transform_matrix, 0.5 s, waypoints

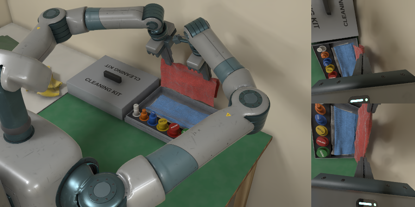R 776 -109 211, 41 0 -91, 91 0 41, 2. L 776 63 210, 41 0 -91, 91 0 41, 2. Base. Camera -268 -618 1048, 62 44 -65, 58 -81 0
right matrix: -0.002 0.913 0.407 0.776 1.000 0.003 -0.002 -0.109 -0.003 0.407 -0.913 0.211; gripper: 0.002
left matrix: 0.002 0.911 0.412 0.776 1.000 -0.002 -0.001 0.063 0.000 0.412 -0.911 0.210; gripper: 0.002
base: 0.000 0.000 0.000

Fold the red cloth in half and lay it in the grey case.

right matrix: -0.002 0.906 0.424 0.793 1.000 0.002 0.001 -0.105 0.000 0.424 -0.906 0.172; gripper: 0.001
left matrix: 0.002 0.907 0.422 0.793 1.000 -0.002 -0.001 0.066 0.000 0.422 -0.907 0.172; gripper: 0.001
